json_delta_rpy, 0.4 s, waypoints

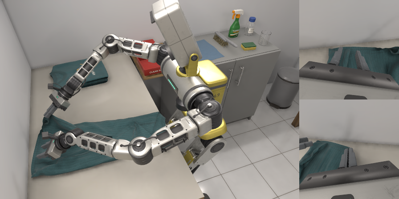R 693 -211 886, 79 30 -53, 35 -94 0, 2. L 725 0 873, 76 -33 -55, -39 -92 0, 41. Base. Camera 480 738 1748, -24 -69 -68, -94 34 -1

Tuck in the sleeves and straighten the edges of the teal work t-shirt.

{"right": {"position": {"x": -3.5, "y": -6.3, "z": 0.8}, "rotation": {"roll": -0.1, "pitch": -0.1, "yaw": 0.9}, "grip": 0.01}, "left": {"position": {"x": 3.3, "y": -4.7, "z": -10.5}, "rotation": {"roll": 0.2, "pitch": -0.8, "yaw": 0.8}}, "base": {"forward": -0.1, "left": 0.0, "turn_left": 0.0}}
